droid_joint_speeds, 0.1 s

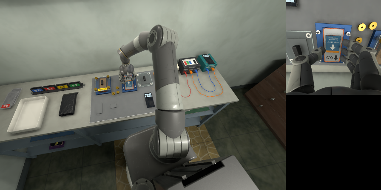R joints 21 57 31 85 -49 55 -70, 684 5 90, 0 2 -100, 21 98 2, 50, tips 0 -37 176, 30 35 178, 0 36 178, -30 35 178. Torso joints 859. Camera 6 132 894, 50 -20 -84, -36 -93 0

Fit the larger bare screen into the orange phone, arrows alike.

[0.27, -0.18, 0.00, 0.42, 0.03, -0.25, 0.01, 0.60, 0.000, 0.000, 0.000, 0.000, 0.000, 0.000, 0.000, 0.000, 0.000, 0.000, 0.000, 0.000, 0.000]
